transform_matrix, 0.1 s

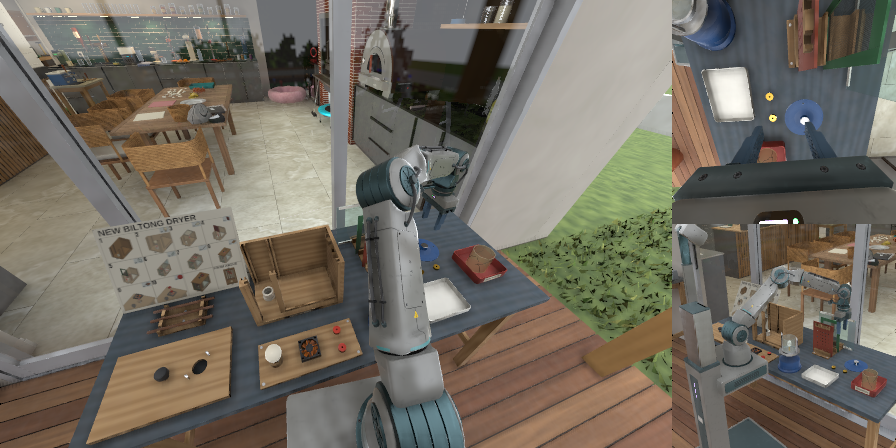R 562 -307 239, -1 0 -100, 99 14 -1, 59. Base. Camera 7 135 758, 75 -14 -65, -18 -98 0
matrix: -0.144 0.990 -0.007 0.562 0.990 0.144 0.005 -0.307 0.006 -0.007 -1.000 0.239; gripper: 0.059
base: 0.000 0.000 0.000

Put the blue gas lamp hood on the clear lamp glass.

matrix: -0.144 0.990 0.005 0.592 0.990 0.144 0.001 -0.335 0.000 0.005 -1.000 0.188; gripper: 0.054
